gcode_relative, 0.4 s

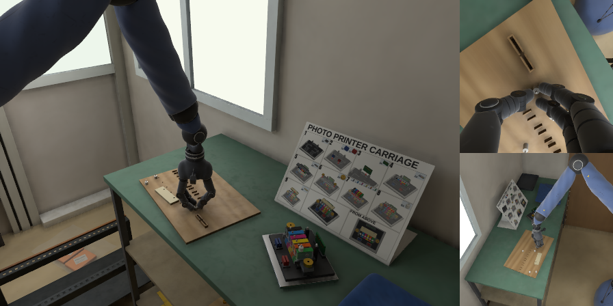R 220 -890 32, 2 3 -100, 50 87 4, 4, tips 0 -16 176, 15 13 178, -15 9 178. Base. Camera -691 -567 736, 79 -39 -47, -45 -89 -1

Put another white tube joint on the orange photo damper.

G91 G1 X-1.3 Y-1.4 Z16.1 A0.0 B0.0 C0.0 S0.0
M100 (thumb) 0.0 1.8 -1.1
M100 (index) 0.0 -1.4 -0.8
M100 (middle) 0.0 -1.4 -1.9
